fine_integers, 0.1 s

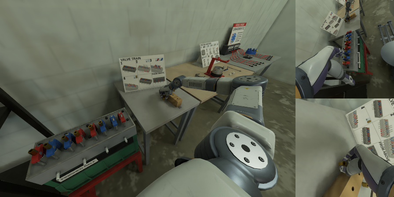R 518 -563 24, 4 -14 -99, 96 26 0, 7, tips 15 30 124, 16 59 126, 7 44 74, -10 40 66, -21 39 59. L 410 285 320, 1 0 -100, -34 94 0, 96, tips 15 12 123, 21 -106 124, 4 -106 125, -13 -107 122, -28 -104 102. Base. Head -40 40. Camera 115 -54 549, 59 -49 -64, -64 -77 0
51750,-56306,2393,18359,24038,-1322,669,1523,2991,12425,1563,5939,12555,653,4381,7380,-1032,4013,6631,-2140,3909,5934,40961,28488,32003,-5476,30875,-63,9600,1504,1198,12309,2109,-10567,12423,398,-10620,12530,-1253,-10691,12154,-2814,-10437,10222,0,0,0,-6954,7011

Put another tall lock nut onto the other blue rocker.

51735,-56342,2346,18372,24042,-1299,0,1620,4215,12069,1774,4722,12157,653,4378,7077,-1032,4012,6333,-2040,3910,5636,40941,28468,32008,-5475,30875,-58,9600,1500,1196,12309,2112,-10564,12424,397,-10618,12530,-1256,-10691,12154,-2816,-10435,10223,-4,-22,1,-6952,7011
